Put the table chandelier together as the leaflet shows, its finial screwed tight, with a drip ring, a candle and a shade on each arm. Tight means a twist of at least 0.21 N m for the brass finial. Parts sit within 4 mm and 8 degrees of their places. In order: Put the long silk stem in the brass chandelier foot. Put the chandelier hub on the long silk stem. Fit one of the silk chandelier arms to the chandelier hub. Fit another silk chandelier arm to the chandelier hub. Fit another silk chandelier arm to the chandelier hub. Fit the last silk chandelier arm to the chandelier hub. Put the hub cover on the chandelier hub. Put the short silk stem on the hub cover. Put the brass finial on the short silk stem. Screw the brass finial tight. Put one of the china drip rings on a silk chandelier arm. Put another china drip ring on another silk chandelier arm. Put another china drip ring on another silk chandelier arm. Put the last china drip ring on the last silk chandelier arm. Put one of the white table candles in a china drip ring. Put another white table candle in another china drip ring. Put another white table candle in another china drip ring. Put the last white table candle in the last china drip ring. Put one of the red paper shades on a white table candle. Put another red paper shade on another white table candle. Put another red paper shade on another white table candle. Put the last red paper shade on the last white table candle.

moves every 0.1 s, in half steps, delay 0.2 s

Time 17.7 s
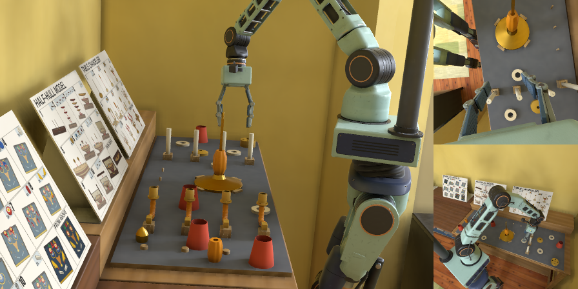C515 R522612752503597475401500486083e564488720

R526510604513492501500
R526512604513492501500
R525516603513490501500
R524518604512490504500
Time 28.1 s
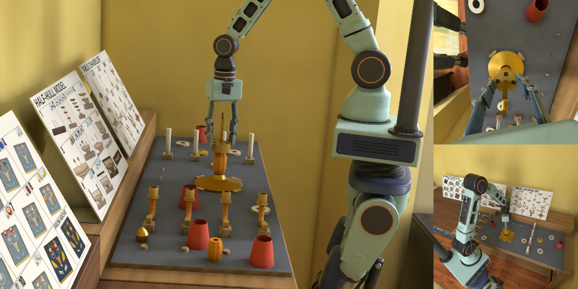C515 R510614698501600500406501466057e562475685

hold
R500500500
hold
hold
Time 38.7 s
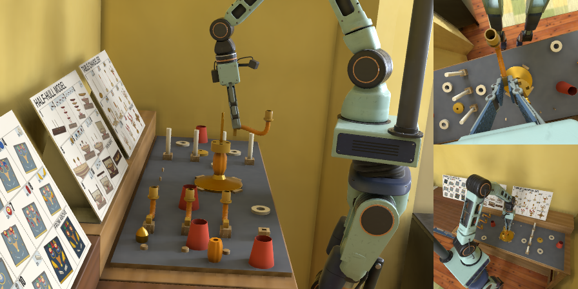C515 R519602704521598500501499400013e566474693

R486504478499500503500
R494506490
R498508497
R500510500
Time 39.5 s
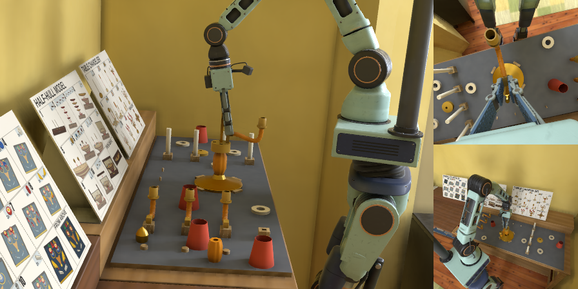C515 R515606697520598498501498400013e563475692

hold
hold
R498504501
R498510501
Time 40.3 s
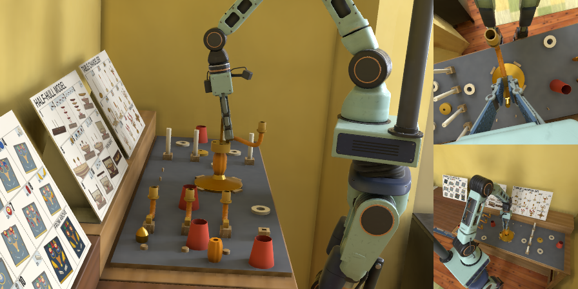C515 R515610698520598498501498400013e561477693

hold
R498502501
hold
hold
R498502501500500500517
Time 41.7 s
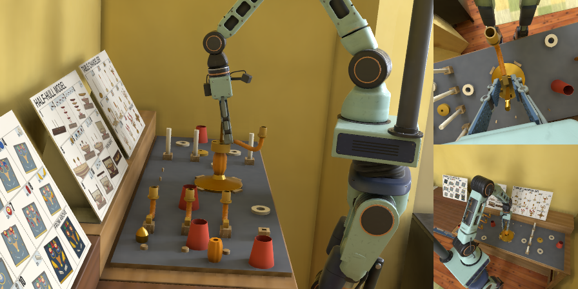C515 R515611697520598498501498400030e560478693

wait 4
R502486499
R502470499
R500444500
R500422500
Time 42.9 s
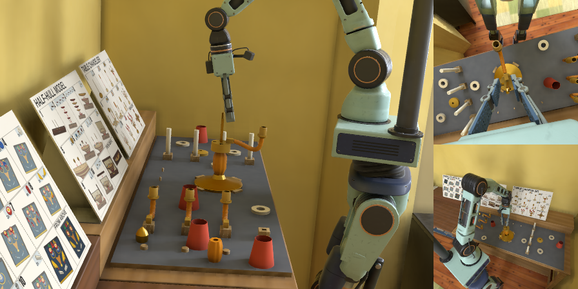C515 R515590697519598498501498400033e572470688

R499484420499522498500
R498500411500532500500
R497508414500536500500
R498514418500538500500
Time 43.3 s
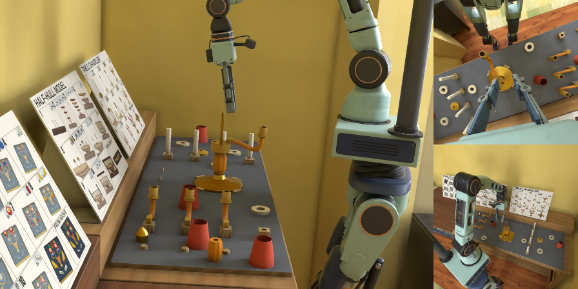C515 R515585681519598495485498401038e575468683

R500518422500538500500
R499520420501538502500
R499522420499538503500
R498524423498538501500
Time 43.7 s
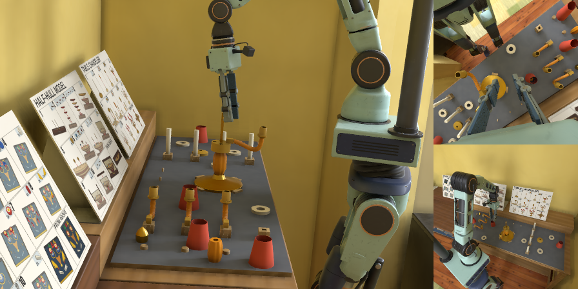C515 R515589663516598492457499410038e574468678

R496526424500536500500
R498528423501536502500
R499530425499538503500
R499532427498538501500
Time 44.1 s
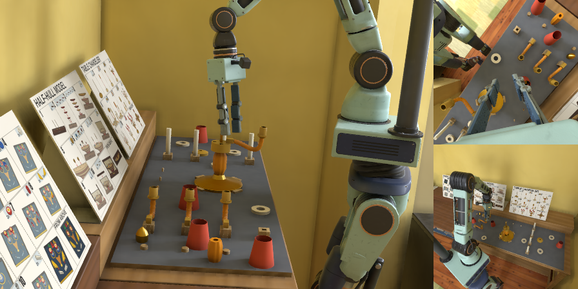C515 R515595646513598488433500426038e571469673

R497534426500538500500
R496536427501536502500
R499538427501536502500
R499540432500538500500
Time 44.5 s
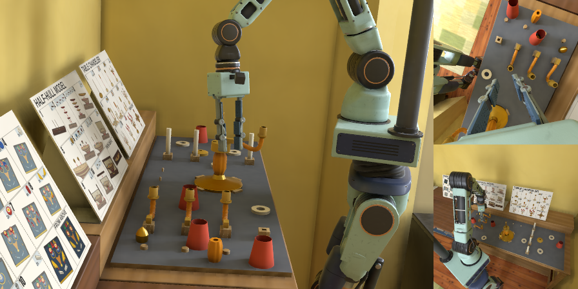C515 R515602629509599486415500448038e566472666

R498544435498538501500
R498548435499538503500
R499554439501536502500
R500560441500536500500
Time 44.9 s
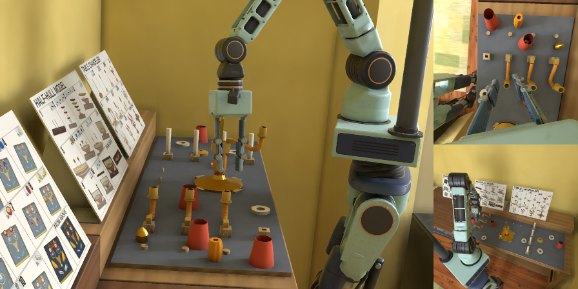C515 R515612615504599484403500474038e561477656

R498568449500530500500
R499570461501522502500
R501558476499512503500
R501536490
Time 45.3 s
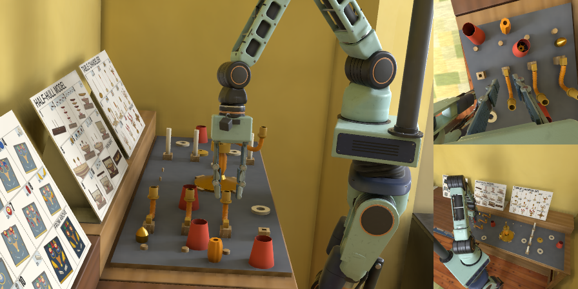C515 R515627603501599485400501497038e555486644

R500516500
R500504500500500500500
hold
hold
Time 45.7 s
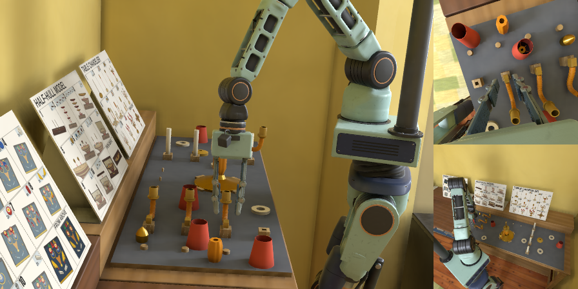C515 R515632602500599484400500498038e553489642

hold
R500506500
R500514500
R500526500
R502532499
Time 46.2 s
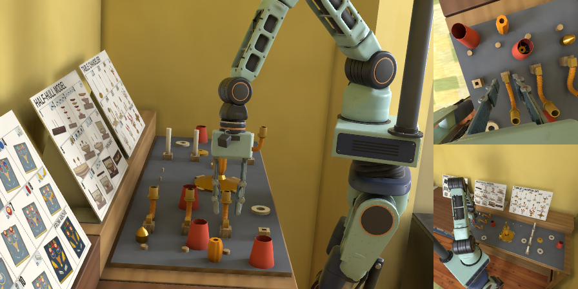C515 R515633602500599485400500498038e552490641

R502528499
R499518498
hold
R500502500500502500500
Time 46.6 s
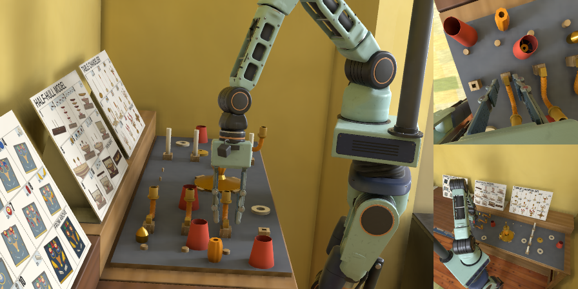C515 R515639602500599485400500498038e549493640

R500500500500502500469
hold
hold
hold
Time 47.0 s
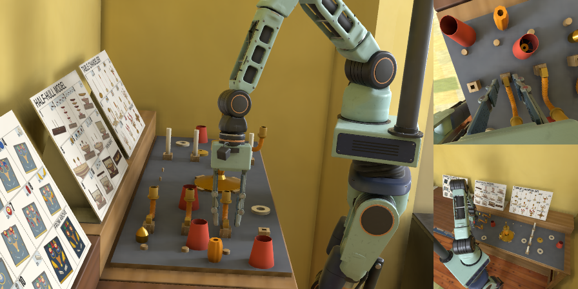C515 R515639602500599485400500499035e549494640

hold
hold
hold
hold
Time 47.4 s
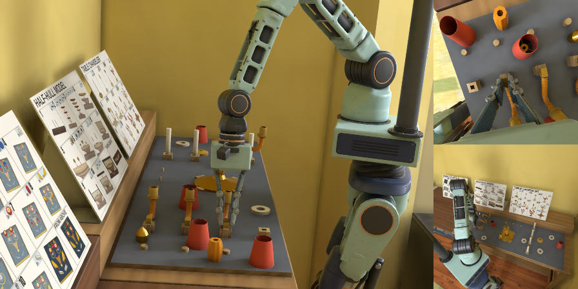C515 R515639602500599485400500499013e549494640

R500488500
R501474502e508482516
R501462502e515474519
R500456507500498500500e521472518
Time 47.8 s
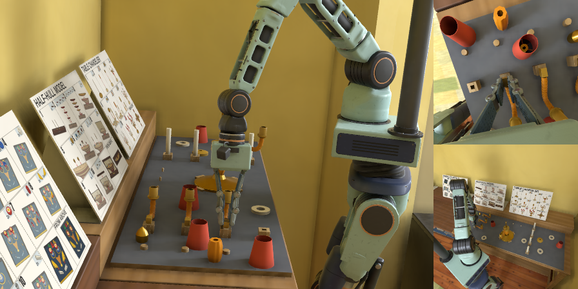C515 R515638602500599485400500499013e550492641

R497454525500494500500e520468528
R494454549500488500500
R492456565501478497500
R492458569501470497500
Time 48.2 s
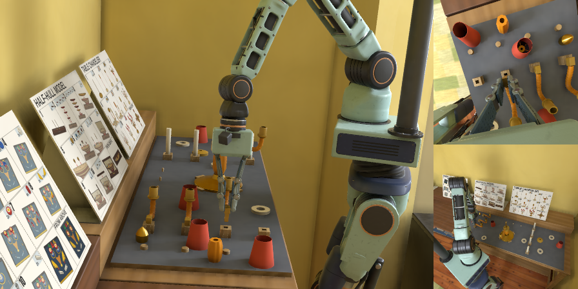C515 R515628606500599484400499496013e554485648

R491462568502464499500
R493466564503464501500
R492468562503464501500
R493470564502464499500
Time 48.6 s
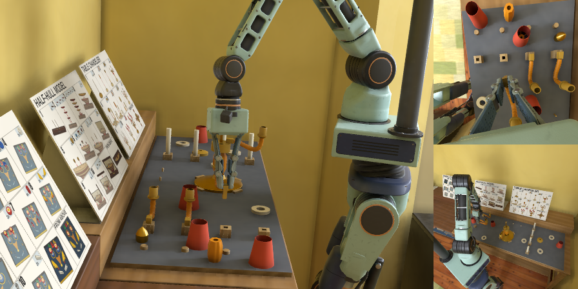C515 R512619621504599485404500472013e556480660

R492468565502462499500
R492470565502464499500
R493470564503464501500
R493470566503464501500
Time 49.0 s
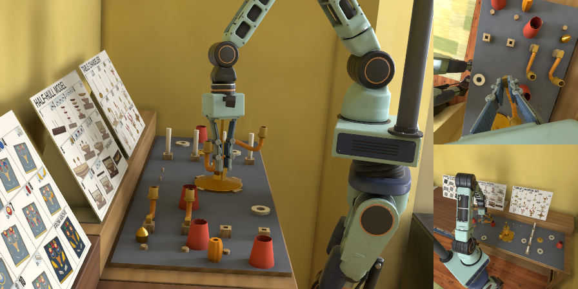C515 R510612635507599488415500447013e558476669

R492470565500464500500
R492472565500464500500
R493472566503462501500
R493472564503462501500
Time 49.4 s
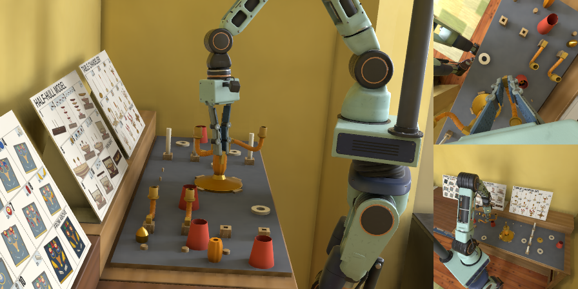C515 R509605649510599491433499425013e562474676

R492474565503464501500
R491474568500464500500
R493474566500464500500
R493474566501464502500
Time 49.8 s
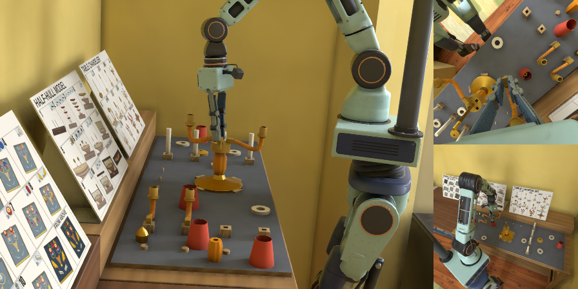C515 R506598665511599495460500408013e565473682

R493474566501464502500
R492476569501464502500
R491478575503468501500
R490480577503474501500
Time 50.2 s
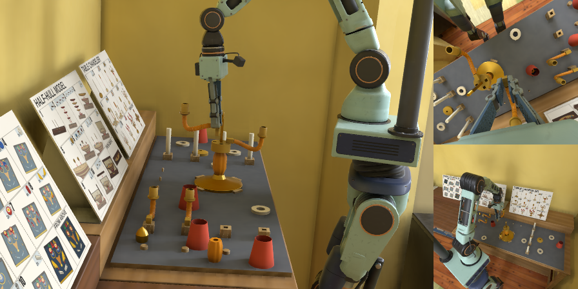C515 R504593678511599497483499401013e568472687

R493490564500484500500
R495508544500492500500
R497532521
R499548506
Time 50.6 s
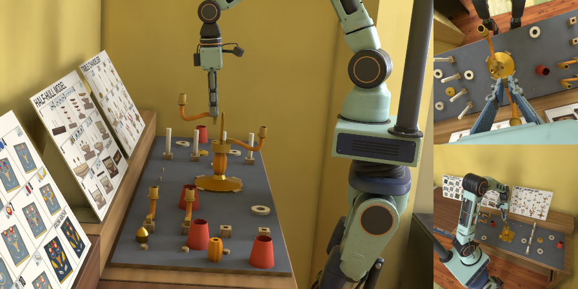C515 R502590693510599499500499400013e568472691

R499544498
R499532498
R500516500
hold
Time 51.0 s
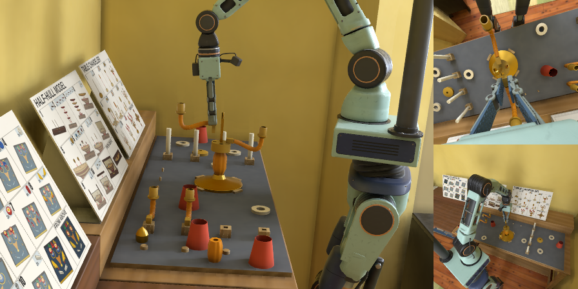C515 R502599695511599500501500400013e563476693

hold
hold
hold
R505506504501500502500
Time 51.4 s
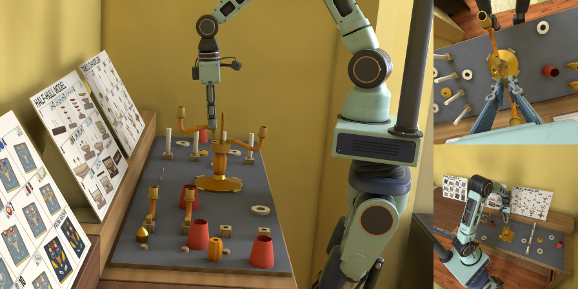C515 R502601695511599500501500400013e563476693

R508512509505500504500
R510512512505500504500
R509512511502500503500
R507512507501500502500
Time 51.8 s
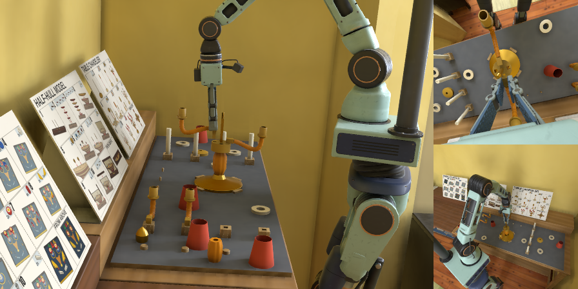C515 R503602696508600502501502400013e564475692

R501510502
R500510500
R500510500
R500510500
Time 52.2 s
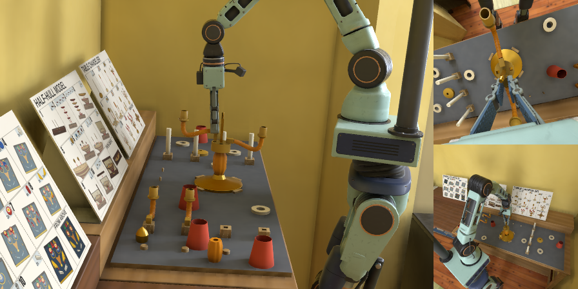C515 R504605697508600503501503400013e563475693

R500508500
R500506500
hold
hold
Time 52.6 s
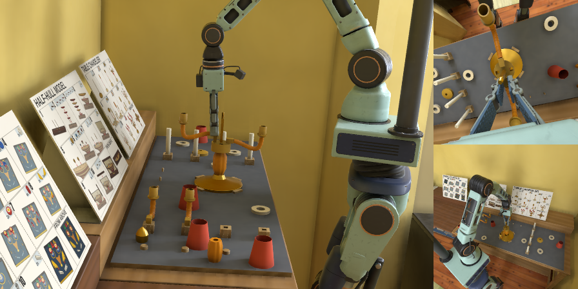C515 R504607697508600503501503400013e562476693

R500504500e500502507
R500510500
R500514500
R500516500
R500514500
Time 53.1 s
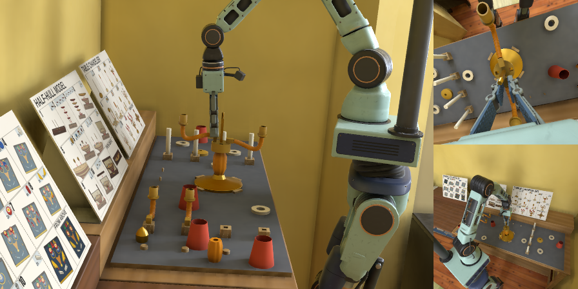C515 R504608697508600503501503400013e561477694

R500512500
hold
R502502499
hold
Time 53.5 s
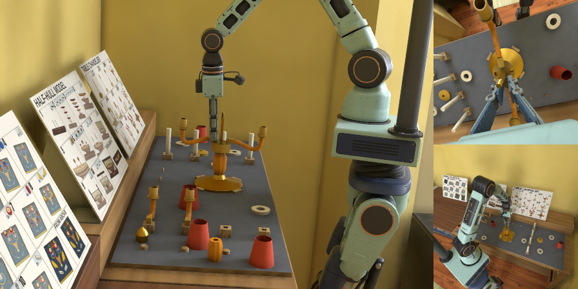C515 R504611697508600503501503400013e560478695

hold
hold
R500502500500500500517
hold
hold
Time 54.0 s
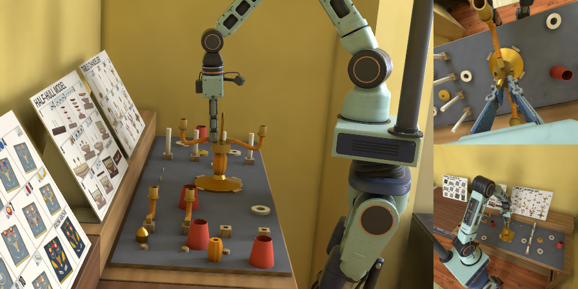C515 R504611697508600503501503400013e560478694

hold
hold
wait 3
R500490500
R501478497
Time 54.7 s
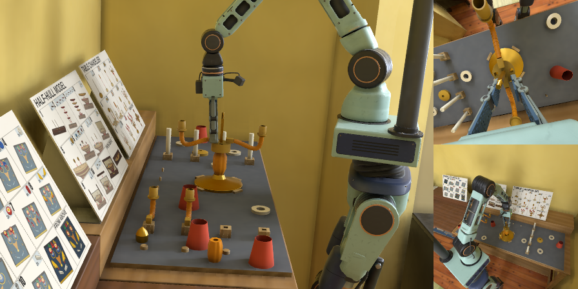C515 R504611697508600503501503400030e560478694

R495474489
R488478474500502500508
R479486449502510499500
R471494428502520499500
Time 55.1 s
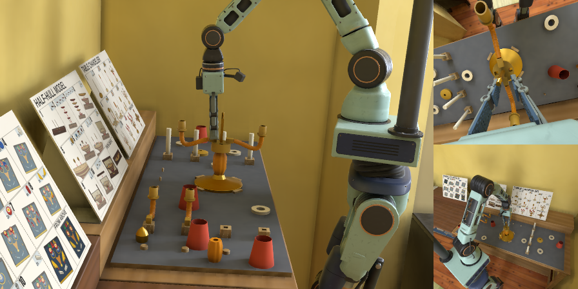C515 R503607696507600503500503400030e562476693

R469500422499528498500
R470504427497534499500
R472506430497536499500
R472508430499536498500
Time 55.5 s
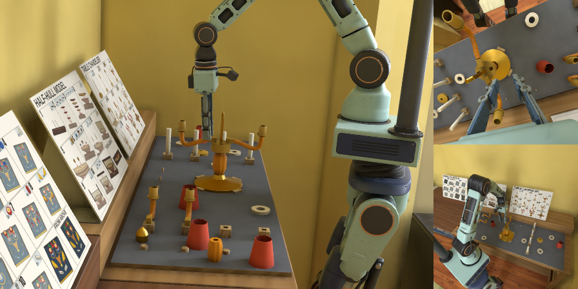C515 R498606680509600502484503401038e557478686

R470510431499536498500
R472510430497536499500
R473510432497536499500
R473512432498536501500
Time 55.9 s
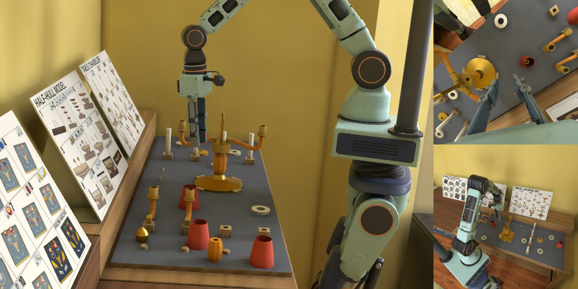C515 R492608665510599498457503410038e550483679

R472514430498536501500
R473514432497536499500
R471514433497536499500
R471514433498536501500
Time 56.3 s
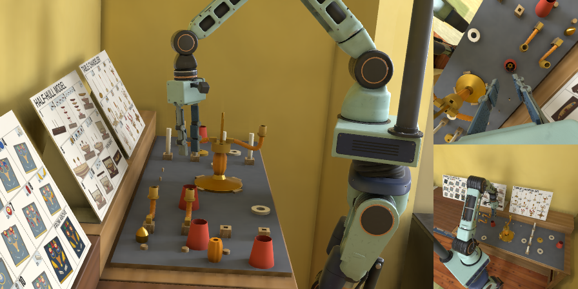C515 R486610649510599494434502425038e545487671

R473516432498536501500
R473518432497536502500
R473520432497536502500e482526471
R473520432498536501500
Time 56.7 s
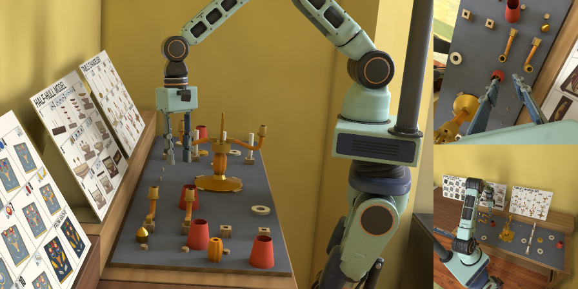C515 R480614634508599490416502446038e541493663

R472522435498536501500
R472524435497536502500
R472528435497536502500
R474532433497534502500
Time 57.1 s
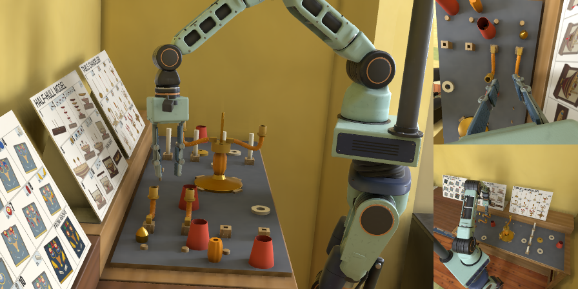C515 R474618620505599487404501471038e537500655

R475540435497528502500
R475546442499520503500
R483540463499512503500
R494530483
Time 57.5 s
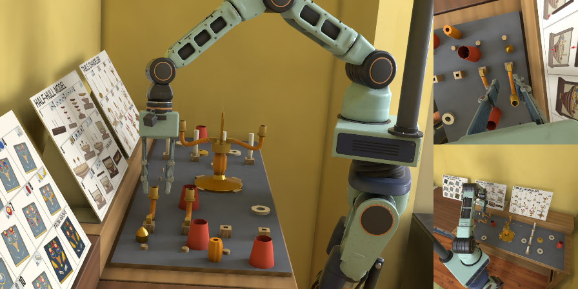C515 R469626605502599485400501495038e534510645

R498514497
hold
R500500500
hold
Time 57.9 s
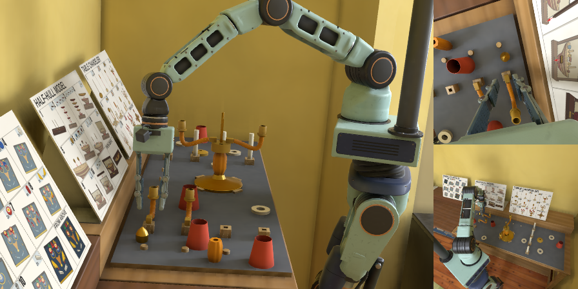C515 R468632602500599484400500498038e533513643

hold
R500506500
R500514500
R500526500499502498500
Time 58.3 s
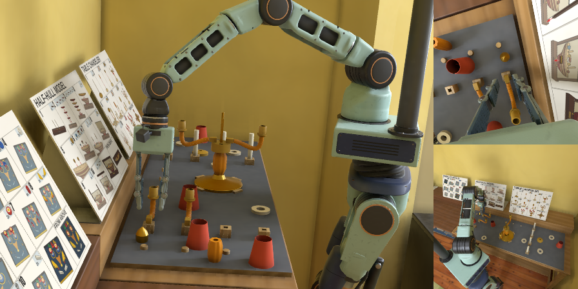C515 R468632601500599484400500498038e533513643

R500532500
R498528501
R500520500
hold
